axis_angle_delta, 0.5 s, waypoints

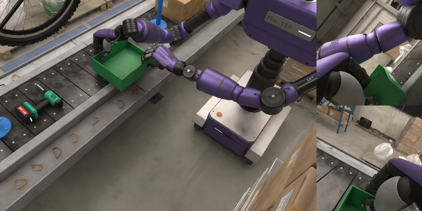R 695 -887 611, 19 -12 -97, 0 -99 12, 0, tips 26 67 217, 36 92 218, 7 92 218, -22 92 213, -48 94 191. L 509 -629 610, 15 -70 -70, 16 72 -68, 10, tips 27 -57 217, 37 -97 219, 7 -90 218, -22 -93 213, -48 -93 191. Camera 1574 162 1779, -54 -34 -77, -62 77 10

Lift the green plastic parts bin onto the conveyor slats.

right position: -0.4 -0.7 -2.1; rotation: -0.62 -0.06 -0.78 1.8; thumb: 0.3 2.3 -0.8; index: -0.1 -0.9 -0.4; middle: 0.0 -0.3 -0.1; ring: 0.0 -0.3 -0.2; little: 0.0 0.0 0.0
left position: -0.5 -0.5 -1.7; rotation: -0.91 -0.40 0.06 2.1; gripper: 0.1; thumb: 0.0 -2.3 -0.7; index: -0.2 1.1 -0.3; middle: 0.0 0.4 -0.2; ring: 0.1 0.5 -0.2; little: 0.0 -0.1 0.0
